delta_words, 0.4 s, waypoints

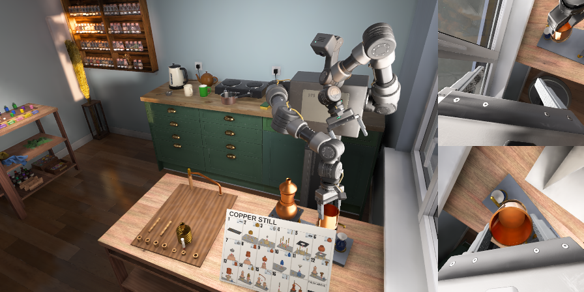R 401 882 895, 7 99 -12, -90 0 -43, 78. L 527 642 1087, 40 80 -44, -78 55 29, 110. Base. Camera 1079, -4 51 86, 100 7 0

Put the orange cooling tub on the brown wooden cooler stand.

R left 1 down 3 tipaway 0 close 10 L away 1 B500500500
